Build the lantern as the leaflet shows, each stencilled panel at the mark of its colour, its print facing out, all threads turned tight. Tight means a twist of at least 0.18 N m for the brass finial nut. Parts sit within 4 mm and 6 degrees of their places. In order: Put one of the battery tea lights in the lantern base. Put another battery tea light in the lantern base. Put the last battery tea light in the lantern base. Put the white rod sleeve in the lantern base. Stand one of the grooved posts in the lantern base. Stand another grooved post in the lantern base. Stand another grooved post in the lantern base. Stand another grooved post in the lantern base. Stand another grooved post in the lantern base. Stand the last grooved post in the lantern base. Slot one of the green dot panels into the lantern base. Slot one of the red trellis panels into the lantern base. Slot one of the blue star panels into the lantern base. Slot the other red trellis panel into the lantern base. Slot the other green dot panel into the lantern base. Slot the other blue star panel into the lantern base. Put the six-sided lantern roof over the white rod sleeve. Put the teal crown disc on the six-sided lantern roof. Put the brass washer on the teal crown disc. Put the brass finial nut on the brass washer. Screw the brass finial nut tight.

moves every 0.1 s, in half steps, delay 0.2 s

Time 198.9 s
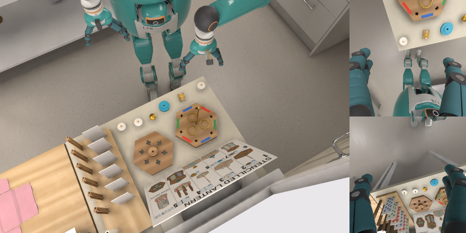C569 R431693398500600500598500520126t500425646i512574647m488574647e362634427 L518706377500600501402500481126t500575645i512426647m488426647e576658423

hold
R501490502e509474522 L500488500e499506498
R499472504497500499500e526426563 L499468503497500499500e496506499
R499456504496500499500e546390593 L499454504496500499500e492496507
R499456503e547402577 L499456504e487488512
R499476498e526446530 L502480499502500499500e483500507
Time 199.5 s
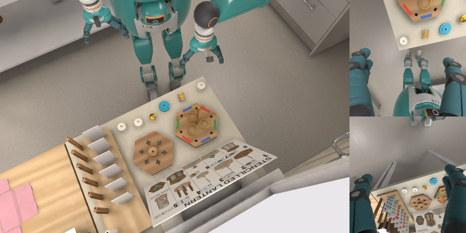C569 R431687399501600498598500520126t500425646i512574647m488574647e368620439 L517699377500600498402500481126t500575645i512426647m488426647e575658423

R500500492504500501500e508486491 L500508494506500500500e487520498
R499510490 L500514492e494520494
L501510497
L501494502
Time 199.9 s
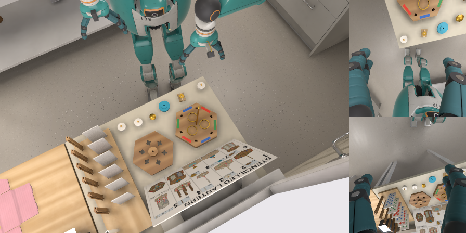C569 R431685398500600500598500520126t500425646i512574647m488574647e372613441 L517699377500600501402500481126t500575645i512426647m488426647e572660423

hold
hold
B503497503
B510492508
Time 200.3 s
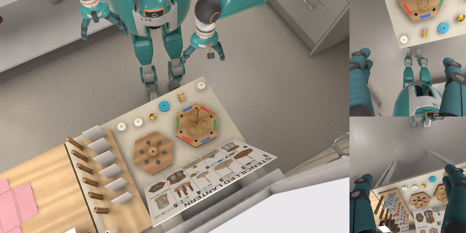C569 R431685398500600499598500520126t500425646i512574647m488574647e371614441 L518698377500600501402500481126t500575645i512426647m488426647e573660423

B519486515
B527481522
B533476527
B538472531
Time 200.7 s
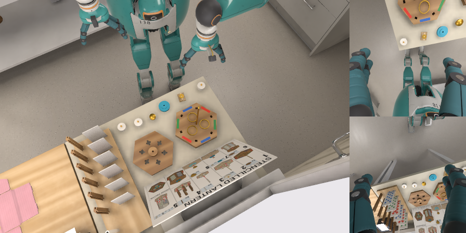C569 R431685389500600499597500524126t500425646i512574647m488574647e369614429 L518698372499600500403500477126t500575645i512426647m488426647e571660420

B542469535
B545467537
B545467537
B544468536
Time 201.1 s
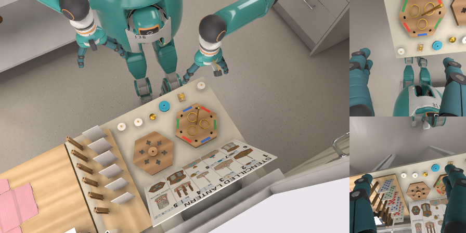C569 R432685365500600499594500534126t500425646i512574647m488574647e367614398 L520698357499600500406500467126t500575645i512426647m488426647e568660410

B540471533
B536474529
B530478525
B523483520
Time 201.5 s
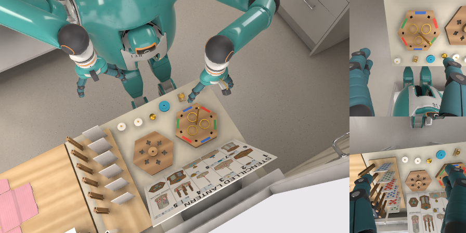C569 R436685341500600500590500544126t500425646i512574647m488574647e367614368 L524698342499600501410500457126t500575645i512426647m488426647e566660401

B515488513
B507494506
hold
hold
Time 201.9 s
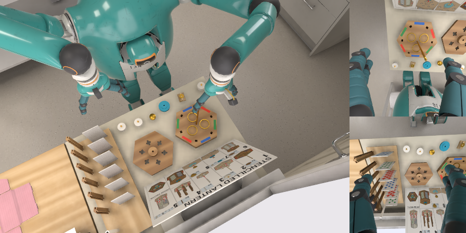C569 R438685331500600500588500548126t500425646i512574647m488574647e368614355 L526698336499600501411500453126t500575645i512426647m488426647e566660397

hold
hold
hold
hold
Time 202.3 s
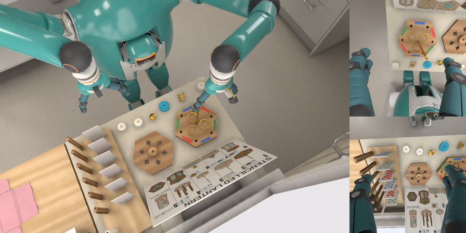C569 R438685332500600499588500548126t500425646i512574647m488574647e368614356 L527698337499600500411500454126t500575645i512426647m488426647e566660397

hold
hold
hold
hold
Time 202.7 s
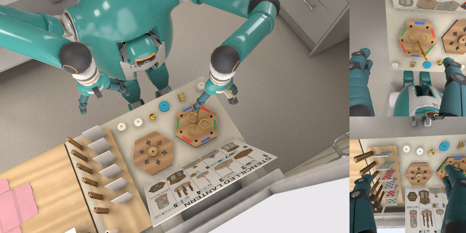C569 R438685332500600500588500548126t500425646i512574647m488574647e368614355 L527698337499600500411500454126t500575645i512426647m488426647e566660397

hold
R497498499
R492496496497504499500
R487494493497506499500
R483490493497506499500e483500512
R479488492497508497500e478502515
R474488491497510497500e471504515
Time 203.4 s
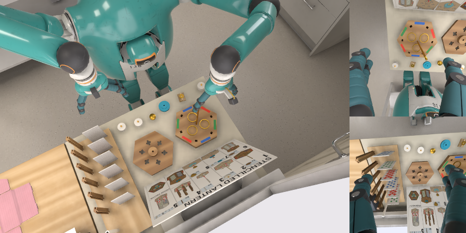C569 R436684331501600498589500545126t500425646i512574647m488574647e365614357 L527698337499600500411500454126t500575645i512426647m488426647e566660397

R471488488497510497500e469508514
R469486489496512495500e465510515
R465488490496512495500e461514514
R463488490498512492500e459516517
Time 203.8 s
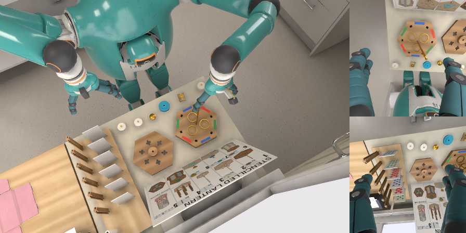C569 R430681328504600496592498538126t500425646i512574647m488574647e358616360 L527698337499600500411500454126t500575645i512426647m488426647e566660397

R464492492500514492500e459520515
R464494492500514492500e457524511
R467496494500512492500e457528509
R467498496501512491500e458532507
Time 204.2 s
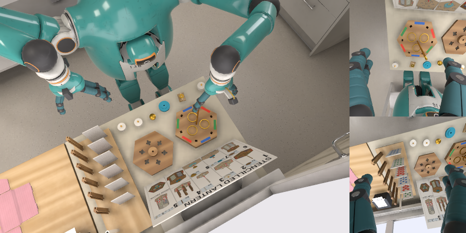C569 R422679326510599494595492529126t500425646i512574647m488574647e348621363 L527698337499600501411500454126t500575645i512426647m488426647e566660397

R470504499503510491500e461536502
R475506501503508491500
R482510502504506492500
R487514504506504492500e471542486
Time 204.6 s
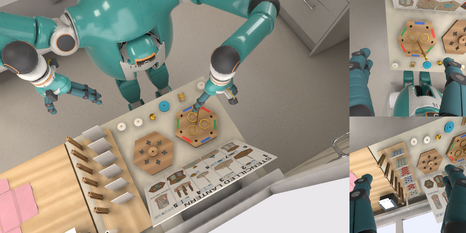C569 R416679326517598494597485521126t500425646i512574647m488574647e339629363 L527698337499600500411500454126t500575645i512426647m488426647e566660397

R492516507508502491500e473546481
R499518509508500493500e480544475
R503520510507498496500e487542471
R508518512507496496500e492540467
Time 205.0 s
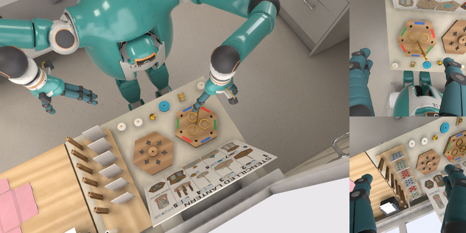C569 R413682327523597498596477517126t500425646i512574647m488574647e333638359 L527698337499600500411500454126t500575645i512426647m488426647e566660397

R515518514506492498500e499536463
R517518514506490500500e503532461
R519520515505490503500e510530457
R522514516503490503500e515522460
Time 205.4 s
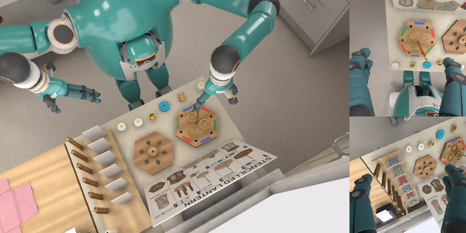C569 R416686330526597504594474521126t500425646i512574647m488574647e333646352 L526698337499600500411500454126t500575645i512426647m488426647e566660397

R521514519503488503500e517516461
R521512519500486506500e522508462
R520512517500488508500e524504463
R518510517499488509500e528496468
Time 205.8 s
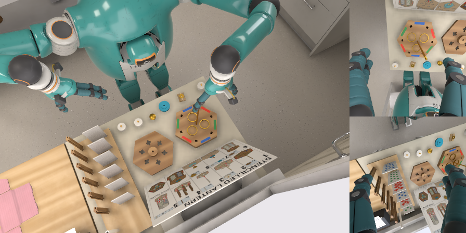C569 R420690333522597508593476528126t500425646i512574647m488574647e336650343 L527698337500600500411500454126t500575645i512426647m488426647e566660397

R516508516497488509500e526494471
R514506517495488510500e525492473
R511506515497490509500e526490477
R510506512495492510500e525488480
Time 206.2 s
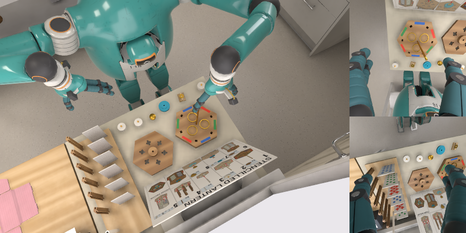C569 R424692337515599508591483537126t500425646i512574647m488574647e343649336 L527697337500600500411500454126t500575645i512426647m488426647e566660397

R507504508495492510500e522486485
R505502509494492508500e520484490
R502502508494494508500e518484492
R502502506496496508500e517484495
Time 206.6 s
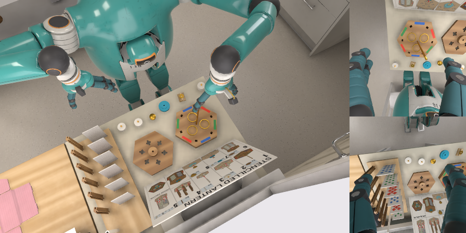C569 R425693339506600505590492544126t500425646i512574647m488574647e348646332 L527698337499600500411500454126t500575645i512426647m488426647e566660397

R501502504495496506500
R501502504497496505500
R501500502497498503500
hold
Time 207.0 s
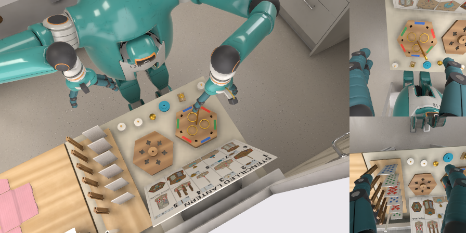C569 R426693341501600501588498547126t500425646i512574647m488574647e351643331 L527698337499600501411500454126t500575645i512426647m488426647e566660397

hold
R509504501500488500500t500502500i500498500m500498500 L511500509e509490514
R519512500500474500500t500511500i500489500m500489500 L525500519e516478533
R529530499497458499500t500512500i500488500m500488500 L543498531e524470551
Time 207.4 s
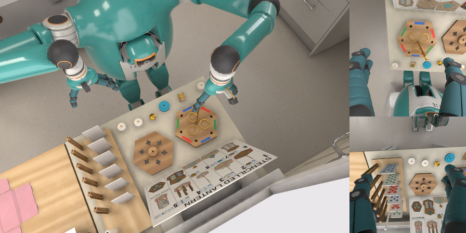C569 R426693341500600500588500547126t500425646i512574647m488574647e352643331 L526698337499600500411500454126t500575645i512426647m488426647e566660397

R533546498494444495500t500510499i500489499m500489499e527506479 L557498543e530476564
R533556498496432495500t500507499i500490499m500490499 L571502553e535494573
R533558498496422495500t500506500i500489500m500489500 L579498559e536500581
R533558498498416492500t500506500i500488500m500488500 L584498562
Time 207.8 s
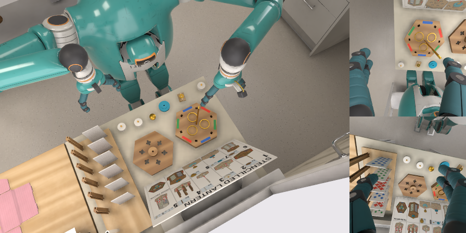C569 R431700340502600498570500572107t500437646i512561647m488561647e357644326 L535698343499600500411500454126t500575645i512426647m488426647e571655407

R531556499500416492500t500506500i500487500m500487500 L585500564
R530554497500418492500t500508500i500488500m500488500 L583498564
R530556497500418492500t500508500i500488500m500488500 L582498562
R530556497500416492500t500509500i500490500m500490500 L584498562
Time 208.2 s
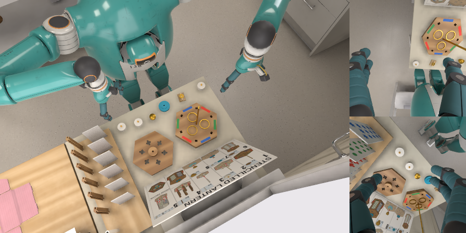C569 R440714340508600500507499600083t500445645i512545646m488545646e364653319 L556697358499600500411499454126t500575645i512426647m488426647e579655430

R530556497501416491500t500509500i500495500m500495500e525536480 L584498562
R530558497502420493500t500509500i500496500m500496500e529536480 L579500559
R530560497503426495500t500509500e533542479 L574500555
R527554498503436495500t500503500i500496500m500496500e530540482 L563498547
